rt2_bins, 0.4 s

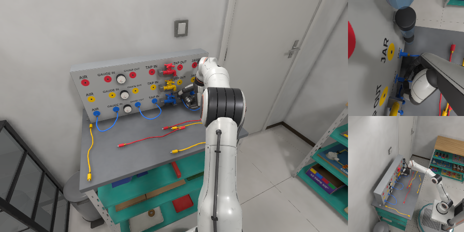R 772 -246 42, 50 65 -57, -11 -60 -79, 0, tips 24 53 154, 29 77 155, 9 62 102, -14 57 90, -30 56 81. Base. Head -23 38. Camera 21 121 586, 72 -31 -62, -40 -92 0

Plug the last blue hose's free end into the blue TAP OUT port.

0 130 128 132 128 128 128 255 128 130 127 129 126 127 128 128 124 128 129 124 128 129 125 128 128 128 128 128
